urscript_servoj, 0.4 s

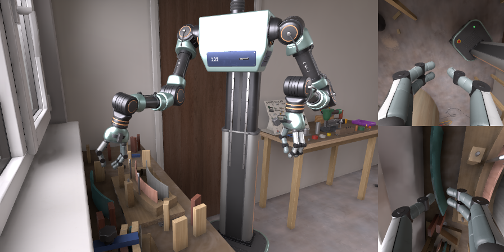R joints 26 0 70 -13 -83 -150, 608 -292 969, 22 -22 -95, -83 46 -30, 22, tips 0 -20 145, 12 19 147, -12 20 147. L joints -19 27 131 27 -108 60, 304 299 1017, 0 -1 -100, -75 -66 1, 23, tips 0 21 145, 12 -19 146, -12 -19 146. Torso joints 911. Base. Camera 1187 357 1320, -85 -46 -25, -47 88 -1
servoj([0.4581, 0.0071, 1.2248, -0.2183, -1.4573, -2.6209]) # right
rq_move(210) # right
set_thumb([0.000, -0.020, 0.145]) # right
set_index([0.012, 0.019, 0.147]) # right
set_middle([-0.012, 0.020, 0.147]) # right
servoj([-0.3276, 0.4688, 2.2833, 0.4719, -1.8853, 1.0405]) # left
rq_move(208) # left
set_thumb([0.000, 0.021, 0.145]) # left
set_index([0.012, -0.019, 0.146]) # left
set_middle([-0.012, -0.019, 0.146]) # left
set_torso([0.911])
set_base([0.000, 0.000, 0.0000])

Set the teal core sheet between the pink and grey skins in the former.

servoj([0.5343, 0.0902, 0.9524, -0.1345, -1.2494, -2.6720]) # right
rq_move(209) # right
servoj([-0.3296, 0.4724, 2.2844, 0.4751, -1.8828, 1.0432]) # left
rq_move(206) # left
set_thumb([0.000, 0.022, 0.145]) # left
